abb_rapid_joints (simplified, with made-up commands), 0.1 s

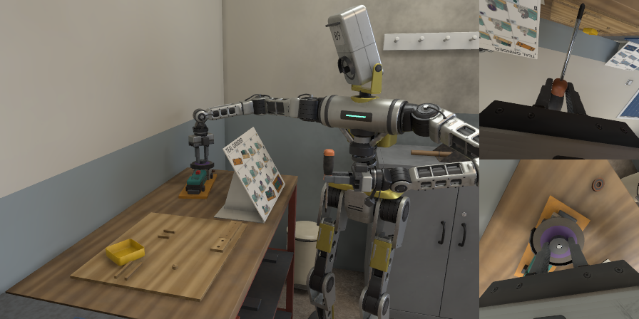R joints 97 106 -104 71 -89 83 69, 215 -690 102, 0 0 -100, -97 22 0, 35. L joints 58 63 -87 128 -86 -13 149, 409 47 215, 50 -87 0, 87 50 -1, 26. Torso joints 467. Base. Camera 1433 539 584, -74 -61 -27, -63 77 -1
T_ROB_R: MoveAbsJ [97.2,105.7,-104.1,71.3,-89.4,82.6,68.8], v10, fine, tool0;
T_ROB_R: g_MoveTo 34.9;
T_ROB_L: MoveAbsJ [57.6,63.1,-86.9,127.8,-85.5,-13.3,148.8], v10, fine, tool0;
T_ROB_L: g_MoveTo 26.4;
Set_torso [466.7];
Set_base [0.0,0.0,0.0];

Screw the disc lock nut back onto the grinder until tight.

T_ROB_R: MoveAbsJ [99.6,105.8,-105.7,71.1,-90.2,83.0,98.1], v100, fine, tool0;
T_ROB_R: g_MoveTo 0.1;
T_ROB_L: MoveAbsJ [57.4,63.0,-86.9,127.7,-85.9,-13.4,149.0], v20, fine, tool0;
T_ROB_L: g_MoveTo 0.7;
Set_torso [467.8];
